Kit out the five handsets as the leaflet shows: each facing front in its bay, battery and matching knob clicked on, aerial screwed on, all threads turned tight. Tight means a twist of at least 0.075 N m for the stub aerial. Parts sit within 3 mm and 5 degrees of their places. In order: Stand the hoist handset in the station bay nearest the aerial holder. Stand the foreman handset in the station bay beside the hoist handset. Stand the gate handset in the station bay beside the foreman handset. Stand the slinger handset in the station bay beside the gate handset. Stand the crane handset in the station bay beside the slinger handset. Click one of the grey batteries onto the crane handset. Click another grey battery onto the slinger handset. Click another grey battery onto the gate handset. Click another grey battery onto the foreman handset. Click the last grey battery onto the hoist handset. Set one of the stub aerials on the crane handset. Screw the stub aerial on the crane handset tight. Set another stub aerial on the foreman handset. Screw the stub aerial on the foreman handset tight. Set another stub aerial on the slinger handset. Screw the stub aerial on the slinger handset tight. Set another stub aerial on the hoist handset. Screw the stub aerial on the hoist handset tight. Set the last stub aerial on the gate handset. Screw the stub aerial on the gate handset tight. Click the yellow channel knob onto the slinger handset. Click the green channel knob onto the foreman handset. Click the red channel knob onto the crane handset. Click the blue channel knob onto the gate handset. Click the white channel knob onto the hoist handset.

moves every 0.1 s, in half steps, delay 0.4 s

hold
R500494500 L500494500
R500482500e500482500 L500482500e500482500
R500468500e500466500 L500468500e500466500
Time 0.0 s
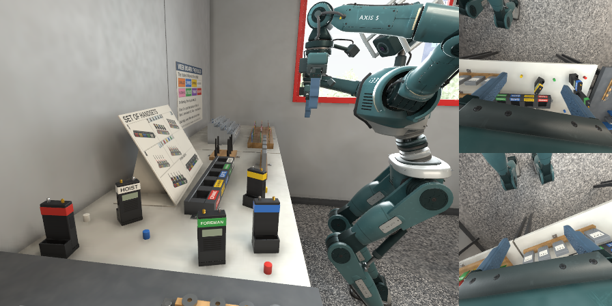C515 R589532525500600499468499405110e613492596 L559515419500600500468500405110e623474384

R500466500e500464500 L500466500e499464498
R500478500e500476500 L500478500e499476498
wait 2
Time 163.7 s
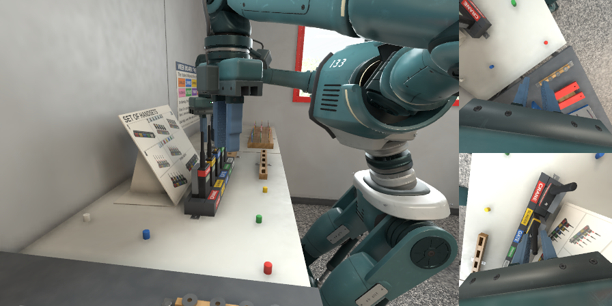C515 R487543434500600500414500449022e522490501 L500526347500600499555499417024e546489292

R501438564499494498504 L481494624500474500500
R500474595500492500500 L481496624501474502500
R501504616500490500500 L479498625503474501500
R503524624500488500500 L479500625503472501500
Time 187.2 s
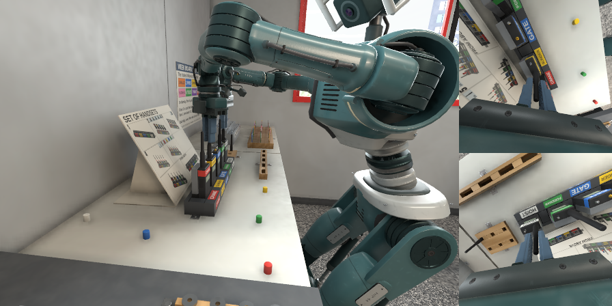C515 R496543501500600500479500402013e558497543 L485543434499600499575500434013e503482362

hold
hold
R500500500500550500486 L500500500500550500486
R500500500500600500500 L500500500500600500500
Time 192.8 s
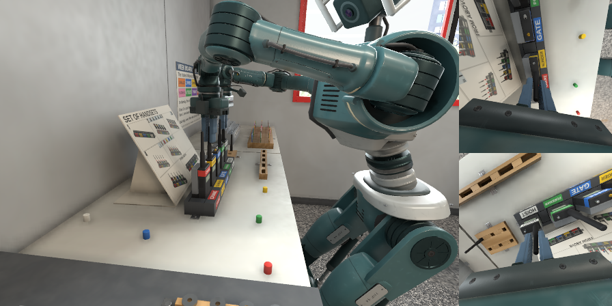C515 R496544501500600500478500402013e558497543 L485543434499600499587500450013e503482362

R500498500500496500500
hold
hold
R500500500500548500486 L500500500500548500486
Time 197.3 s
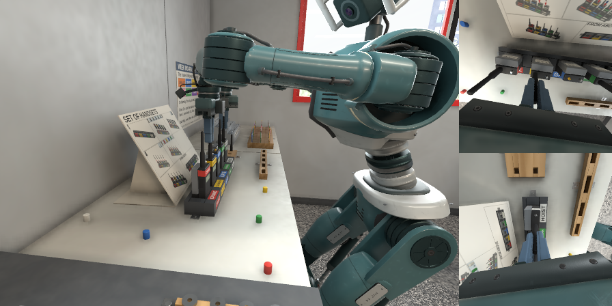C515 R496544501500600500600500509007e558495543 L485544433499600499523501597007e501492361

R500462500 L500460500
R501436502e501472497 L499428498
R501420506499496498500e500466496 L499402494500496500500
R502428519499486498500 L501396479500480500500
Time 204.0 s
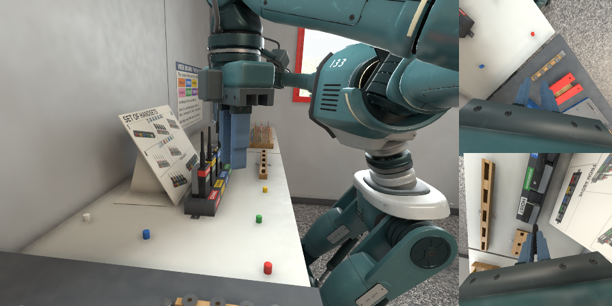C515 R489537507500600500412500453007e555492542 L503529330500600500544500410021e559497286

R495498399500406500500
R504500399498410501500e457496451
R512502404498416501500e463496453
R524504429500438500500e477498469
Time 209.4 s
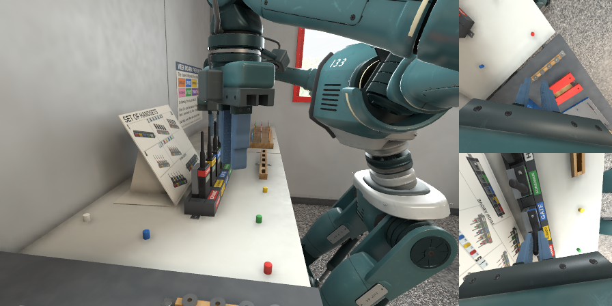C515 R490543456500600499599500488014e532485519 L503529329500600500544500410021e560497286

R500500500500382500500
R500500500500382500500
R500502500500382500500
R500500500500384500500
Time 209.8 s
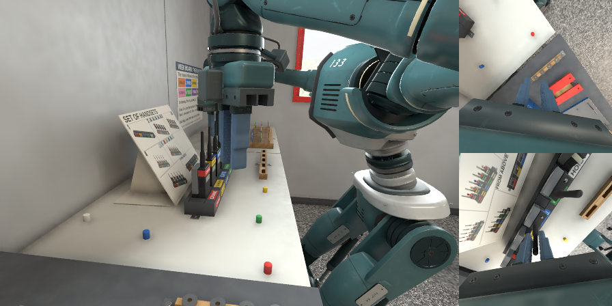C515 R490543456500600499574500568014e532487519 L503529330500600500544500410021e560497286

R500500500500384500500
R500500500499382498500
R500500500499382498500
R500500500500382500500e501502502
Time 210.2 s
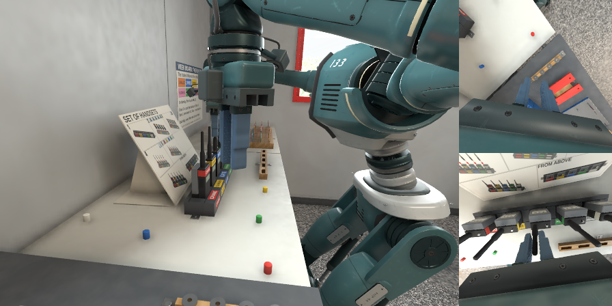C515 R490543456500600499493501600014e532489519 L503529330501600500544500410021e560497286

R502500499498382501500
R500500500498382501500
R500502500500382500500
R500500500500384500500
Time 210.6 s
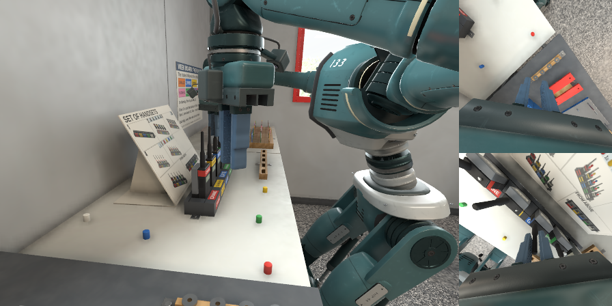C515 R490543456501600500418501557014e531491519 L503529330500600500544500410021e560497286

R499500498500384500500
R500500500500382500500
R500500500499382498500e500500500
R500500500499382498500
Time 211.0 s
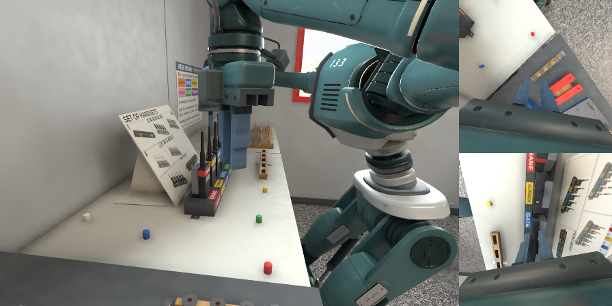C515 R490543456500600499404500471014e531493520 L503529330500600500544500410021e560497286

R500500500500382500500
R500500500500384500500
R500500500500384500500
R500500500500390500500
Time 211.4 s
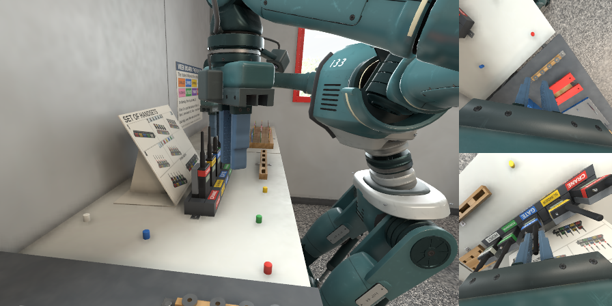C515 R490543456500600499463499407014e531494520 L503529330501600500544500410021e560497286

R500500500500432500500
R500500500500476500500
hold
hold
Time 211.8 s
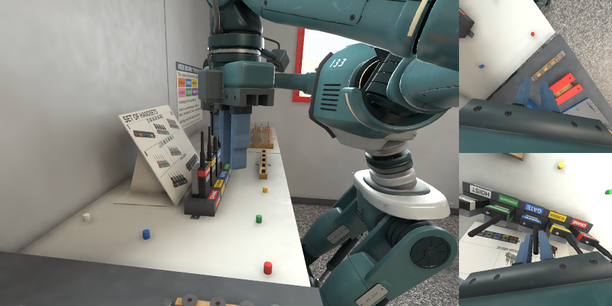C515 R490543456500600499549499413014e531495519 L503529330500600500544500410021e560497286

R500500500500552500486
R500500500500600500500e499492498
R500500500500616500500
R500500500500618500500
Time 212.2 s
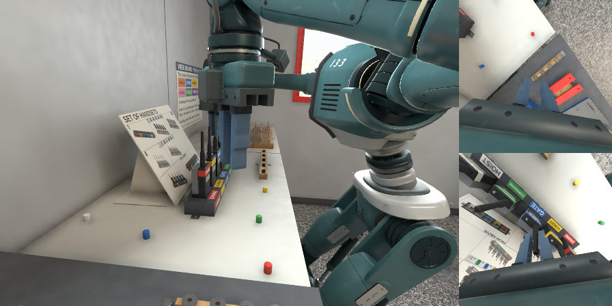C515 R490543456500600500573499432014e531496519 L503529330500600500544500410021e560497286

R500500500500618500500
R500500500502618499500e503486501
R501500502502618499500
R501500502502618499500
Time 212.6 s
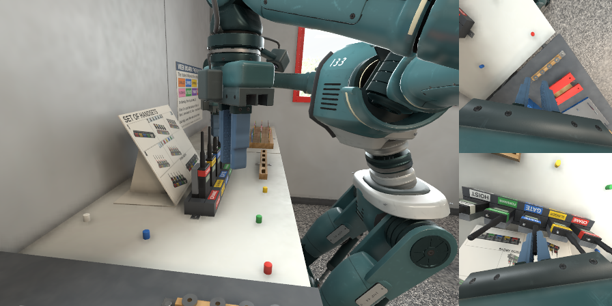C515 R490543456500600499523499403008e531495520 L503529329500600500544500410021e560496286

R501500502503618501500
R498500501503618501500
R498500501502616499500
R500500500502616499500
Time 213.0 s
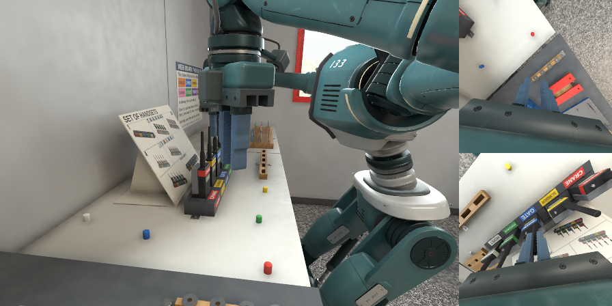C515 R490543456501600499438500422007e531493520 L503529329501600500544500410021e559497286

R501500502503618501500
R501500502503618501500e503486501
R501500502502618499500
R500500500502618499500
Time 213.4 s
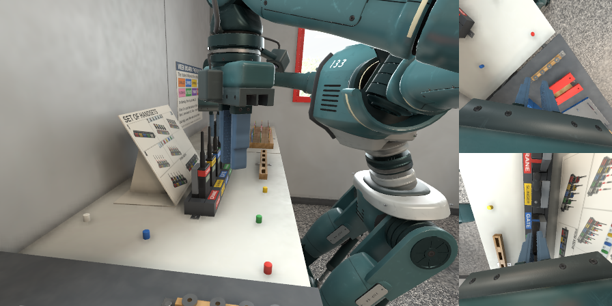C515 R490543456501600499400501500007e531492520 L503529329500600500544500410021e559497286

R500500500502618499500
R500500500502618499500
R500500500502616499500
R500500500500616500500e502486499
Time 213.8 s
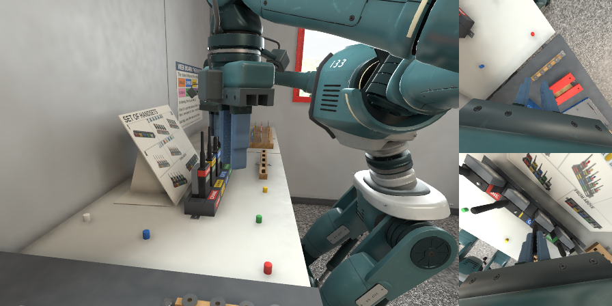C515 R490543456500600499437501578007e532490520 L503529329500600500544500410021e559497286

R500500500500618500500
R500500500500618500500
R502500499500618500500
R500500500500618500500
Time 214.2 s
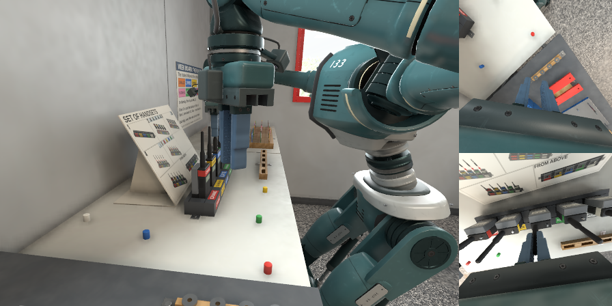C515 R490543456500600500522500598007e531489519 L503529330501600500544500410021e559497286

R500500500499618498500
R500500500500600500510e501486497
R500500500500518500506
R500500500499430498500
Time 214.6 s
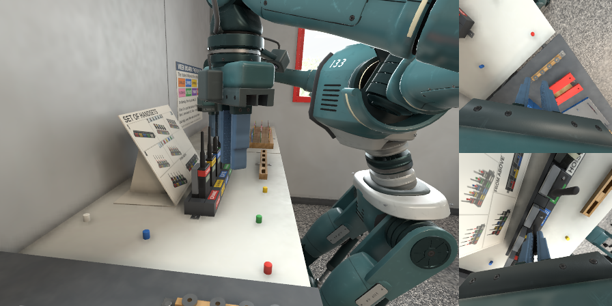C515 R490543456500600500590500544007e532486519 L503529330501600500544500410021e559497286

R500500500499390498500
R500500500500382500500
R500500500498382501500
R500500500498382501500
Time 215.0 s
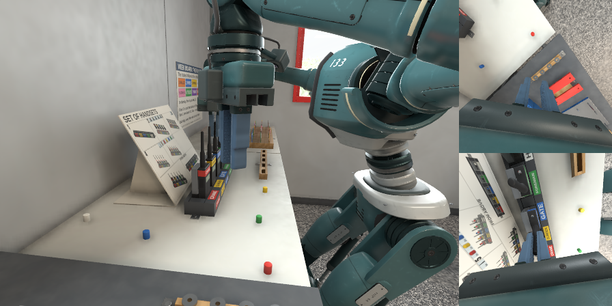C515 R490543456500600500599500488007e532485519 L503529329500600500544500410021e560497286

R500502500500382500500
R500500500500382500500e500502500
R500500500500384500500
R500500500500384500500
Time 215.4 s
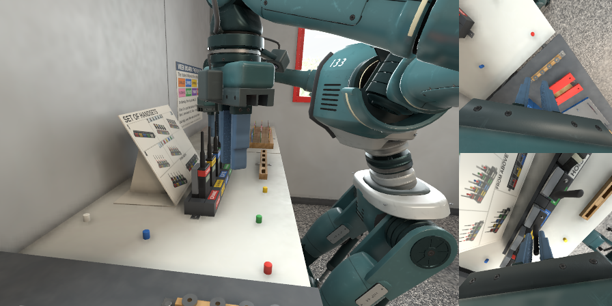C515 R490543456500600500574500568013e532487519 L503529329501600500544500410021e560497286

R500500500499382498500
R500500500499382498500
R500500500500382500500
R500500500500382500500
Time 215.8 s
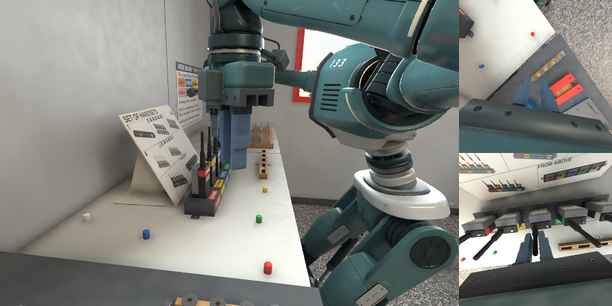C515 R490543456500600500493500600013e532489519 L503529329501600500544500410021e560497286

R502500499498382501500e501502502
R500500500498382501500
R500500500500382500500
R500500500500384500500
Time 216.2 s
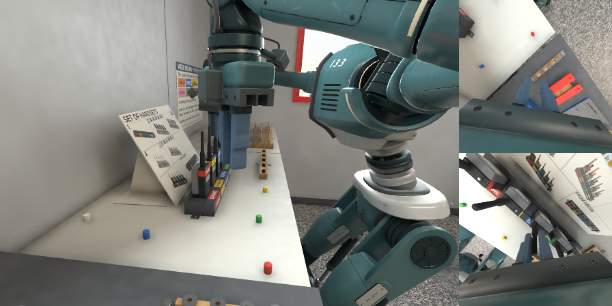C515 R490543456500600500418500557013e531491519 L503529330500600500544500410021e560497286

R500500500499384498500
R500500500499382498500
R500500500500382500500
R500500500500382500500
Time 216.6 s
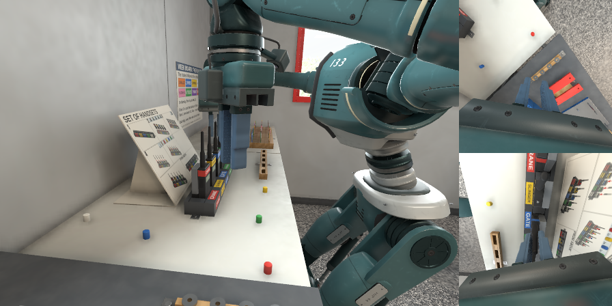C515 R490543456500600500404500471013e531492520 L503529330500600500544500410021e560497286

R500500500500382500500e500500500
R500500500500382500500
R500500500500384500500
R500500500500392500500
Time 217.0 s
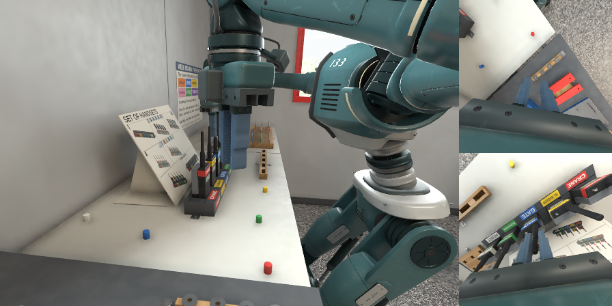C515 R490543456500600499463500407013e531494520 L503529330501600500544500410021e560497286

R500502500500432500500
R500500500500476500500
R500500500
hold
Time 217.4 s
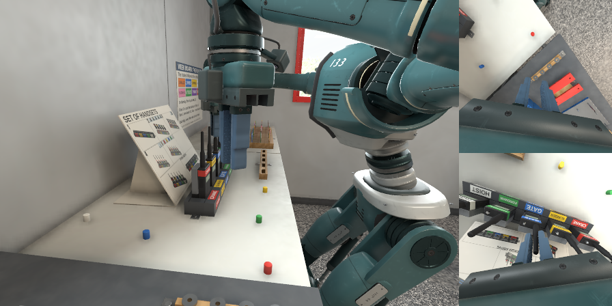C515 R490543456500600500549500413013e531495520 L503529329501600500544500410021e560497286

R500500500500508500486
R500500500500550500500
R500500500500594500500e499494498
R500500500500614500500
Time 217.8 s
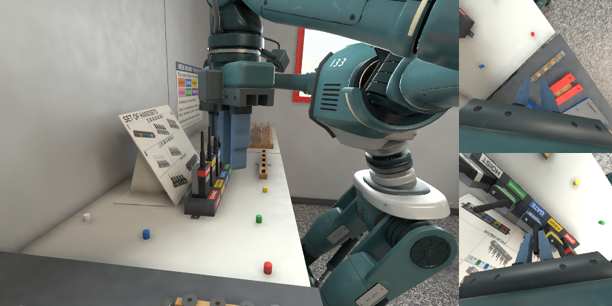C515 R490543456500600500573500432013e531496520 L503529330500600500544500410021e560497286

R500500500500618500500
R500500500500618500500e499492498
R500500500500618500500
R500500500500618500500
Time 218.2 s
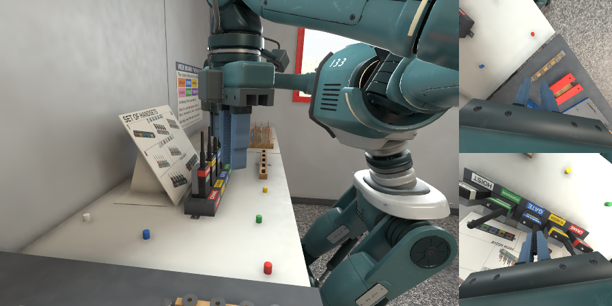C515 R490543456500600500543500410008e531495520 L503529330500600500544500410021e560497286

R500500500500618500500
R500500500502616499500e503488501
R501500502502616499500
R501500502500618500500
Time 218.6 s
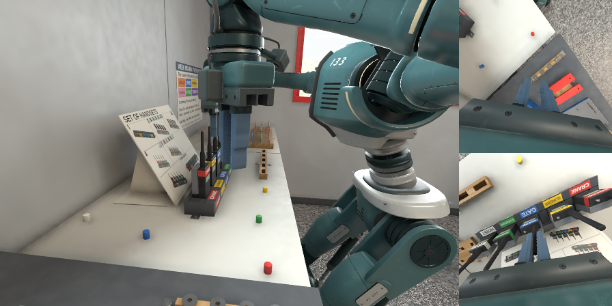C515 R490543456500600499457499410007e531494520 L503529330501600500544500410021e560496286

R501500502502618499500
R500500500502618499500
R500500500502618499500
R500500500502618499500
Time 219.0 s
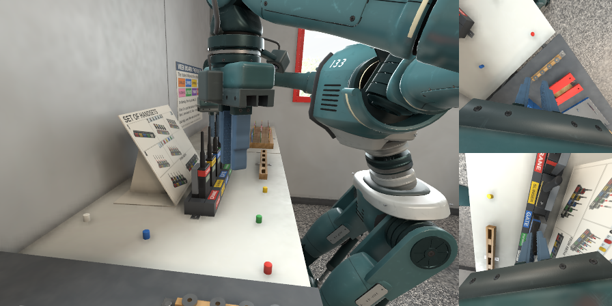C515 R490543456500600499403500477007e531492520 L503529329501600500544500410021e560497286

R500500500502618499500e503484501
R500500500503618501500
R500500500503616501500
R500500500500616500500
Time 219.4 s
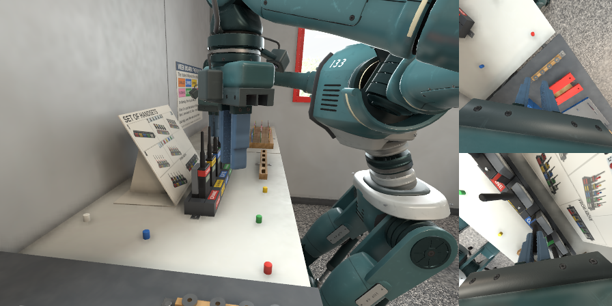C515 R490544456500600499422501562007e531491520 L503529330500600500544500410021e559497286

R500500500500618500500
R500500500500618500500
R500500500502618499500
R500500500502618499500e501486497
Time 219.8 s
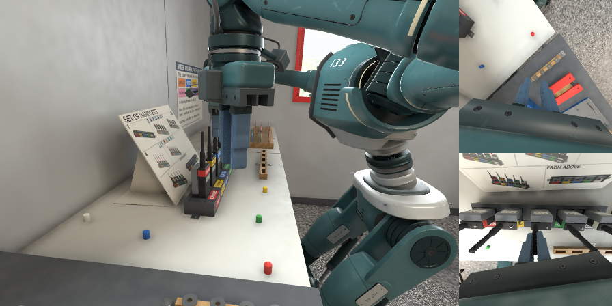C515 R490544456500600500499500600007e531489519 L503529329500600500544500410021e560497286

R500500500500618500500
R500500500500618500500
R500500500500600500510
R500500500500518500506
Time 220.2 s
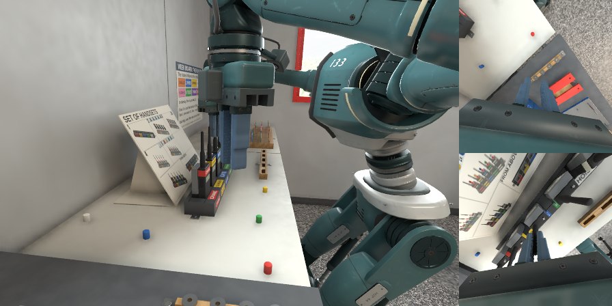C515 R490544456500600499578500563007e532488519 L503529330501600500544500410021e560497286

R500500500500430500500
R500500500500390500500
R500500500500382500500e501502502
R500500500500382500500
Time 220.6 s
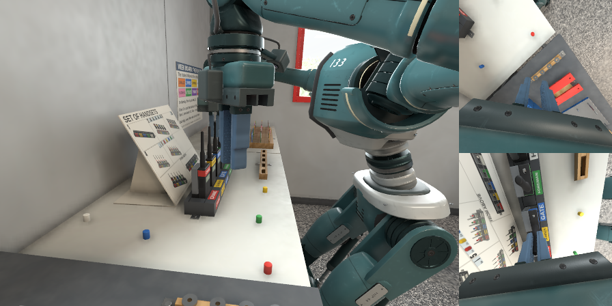C515 R490544456500600499599500483007e532485519 L503529330501600500544500410021e560497286

R500500500500382500500
R500500500500382500500
R500500500500382500500
R500500500500384500500
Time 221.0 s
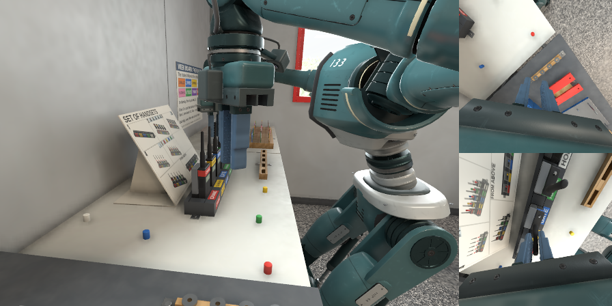C515 R490544456500600499587500550013e532487519 L503529330500600500544500410021e560497286

R501500502500384500500
R500500500499382498500
R500500500499382498500
R500500500500382500500e500500500
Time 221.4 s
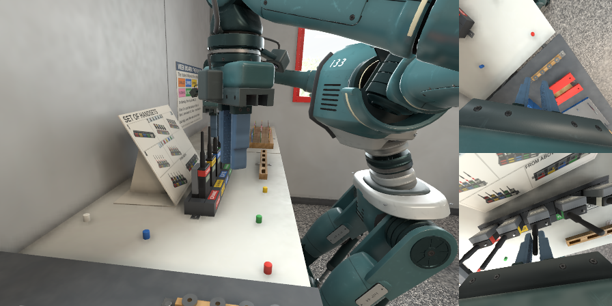C515 R490544456500600499515501599013e531489519 L503529330500600500544500410021e560497286

R500500500498382501500
R500500500498382501500
R500502500500382500500
R500500500500384500500
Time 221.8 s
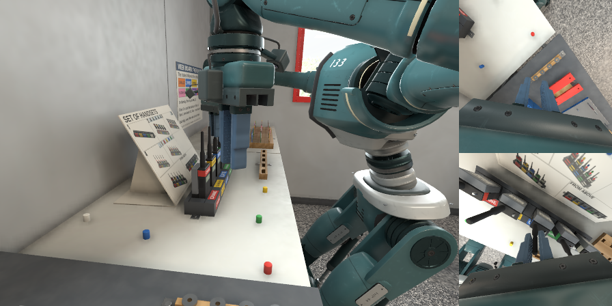C515 R490544456501600500432501574013e531491519 L503529330500600500544500410021e560497286

R500500500500384500500
R500500500500382500500
R500500500499382498500
R500500500499382498500e500500500
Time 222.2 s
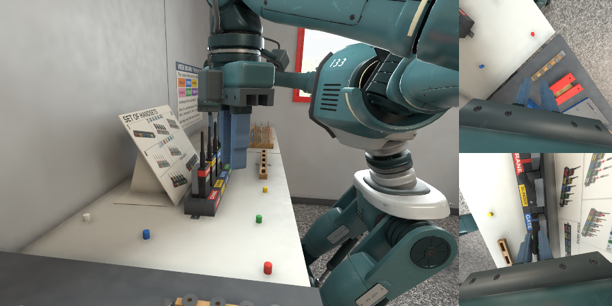C515 R490544456500600499400500493013e531492520 L503529330500600500544500410021e560497286

R500500500500382500500
R500500500500382500500
R500500500500382500500
R500500500500384500500
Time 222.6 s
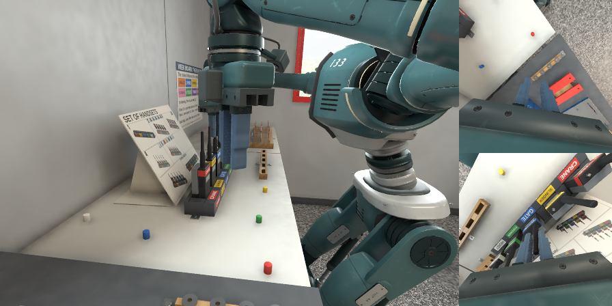C515 R490544456500600499443500418013e531494520 L503529330500600500544500410021e560497286

R500500500500392500500
R500500500500432500500
R500500500500476500500
hold
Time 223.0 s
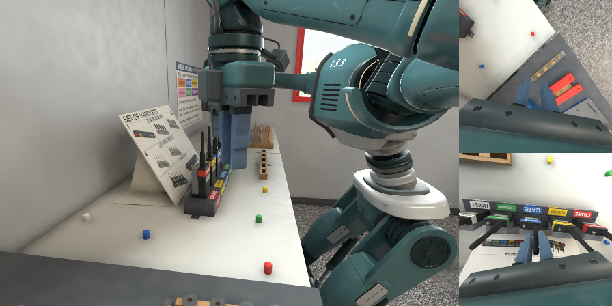C515 R490544456500600500529499404013e531495520 L503529330501600500544500410021e560497286

hold
R500500500500550500486
R500500500500600500500e499492498
R500500500500616500500
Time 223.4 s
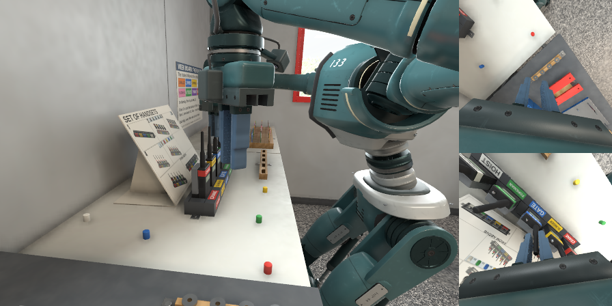C515 R490544456500600500573500432013e531496520 L503529330500600500544500410021e560497286

R500500500500618500500
R500500500500618500500
R500500500500618500500e503488501
R500500500502618499500
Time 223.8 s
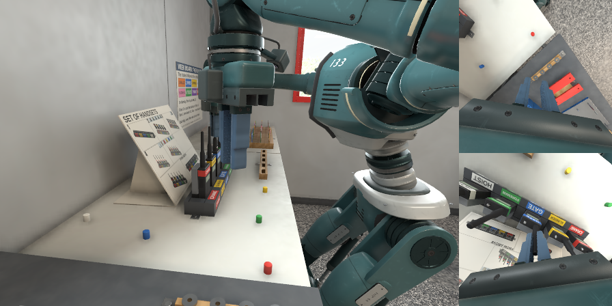C515 R490544456500600500544499410008e531495520 L503529330500600500544500410021e560497286

R499500503502618499500
R499500503503618501500
R501500502503618501500
R500500500503616501500
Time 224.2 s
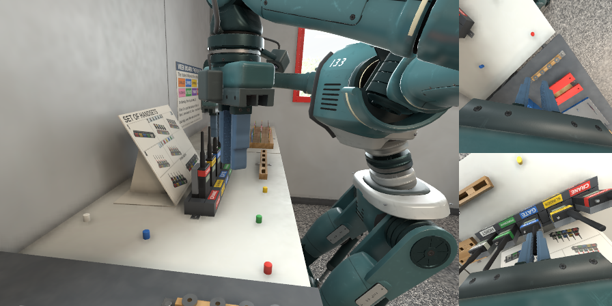C515 R490544456500600499457499410007e531494520 L503529330501600500544500410021e560497286

R498500501503616501500
R499500503502618499500
R501500502502618499500e499488498
R501500502503618501500
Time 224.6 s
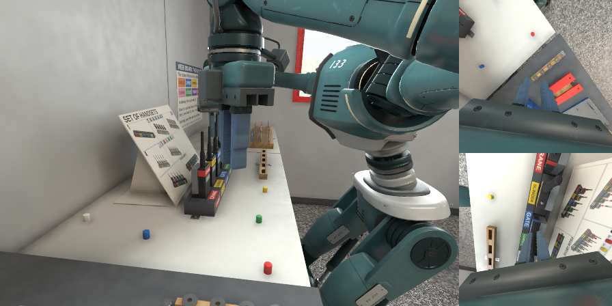C515 R490544456501600499402500478007e531493520 L503529329500600500544500410021e559497286

R501500502502618499500
R500500500502618499500
R500500500502618499500e501488497
R500500500502618499500
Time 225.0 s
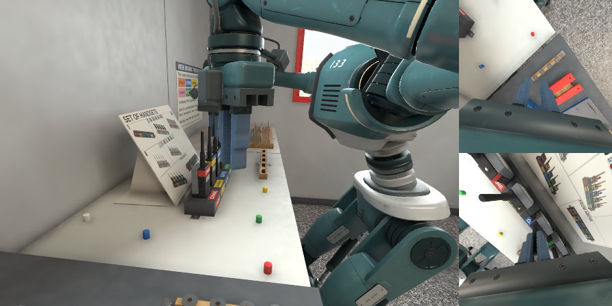C515 R490544456500600499422501562007e531491520 L503529329501600500544500410021e560497286

R500500500502618499500
R500500500500616500500
R502500499500616500500
R500500500500618500500e501486497
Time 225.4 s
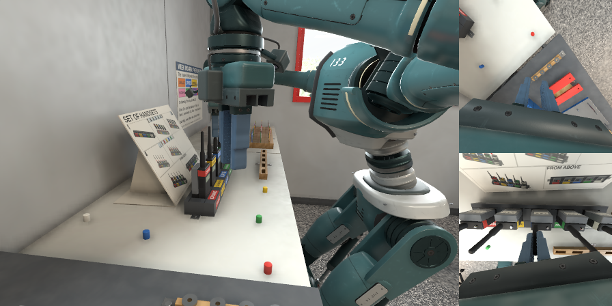C515 R490544456500600499500501600007e531490520 L503529330501600500544500410021e560497286

R500500500500618500500
R500500500500618500500
R500500500500602500510
R500500500500518500507
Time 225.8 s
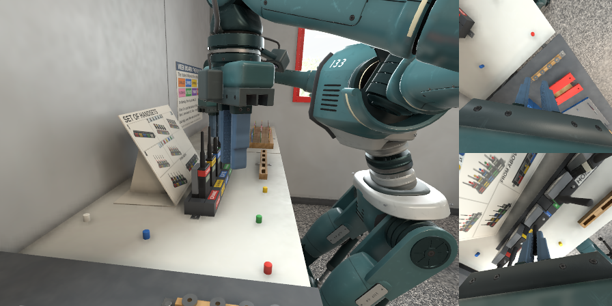C515 R490544456500600499578500563007e532488519 L503529330500600500544500410021e559497286

R500500500499428498500
R500500500499390498500
R500500500500384500500
R500500500500382500500e501502502
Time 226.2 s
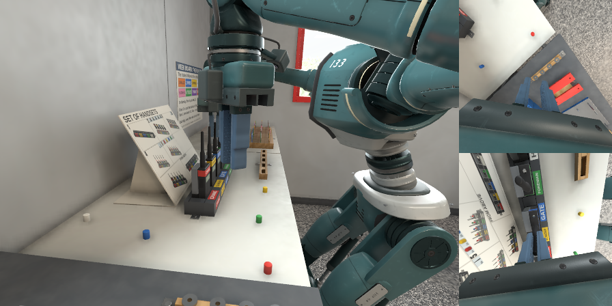C515 R490544456500600500598500483012e532486519 L503529330500600500544500410021e559497286

R500500500500382500500
R500500500498382501500
R502500499500382500500
R500500500500382500500
